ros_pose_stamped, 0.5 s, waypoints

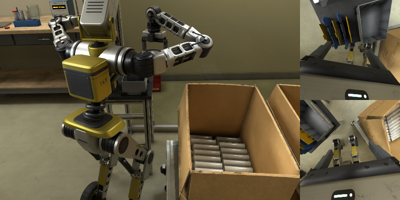R 317 -128 1026, 0 0 -100, 0 -100 0, 110. L 350 200 984, 0 0 -100, 0 -100 0, 110. Base. Camera -770 -716 1483, 74 43 -51, 48 -88 -4
right_pose: {position: {x: 0.3167, y: -0.1280, z: 1.0258}, orientation: {x: -1.000, y: 0.000, z: 0.000, w: 0.001}}
right_gripper: {position: 0.1100}
left_pose: {position: {x: 0.3502, y: 0.2003, z: 0.9840}, orientation: {x: 1.000, y: 0.000, z: 0.000, w: 0.000}}
left_gripper: {position: 0.1100}
base: {forward: 0.0000, left: 0.0000, turn_left: 0.000}

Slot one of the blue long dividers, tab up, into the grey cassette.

right_pose: {position: {x: 0.3166, y: -0.1291, z: 1.0258}, orientation: {x: -1.000, y: 0.000, z: 0.000, w: 0.001}}
left_pose: {position: {x: 0.3500, y: 0.2003, z: 0.9841}, orientation: {x: 1.000, y: 0.000, z: 0.000, w: 0.000}}
base: {forward: 0.0058, left: 0.0000, turn_left: 0.028}
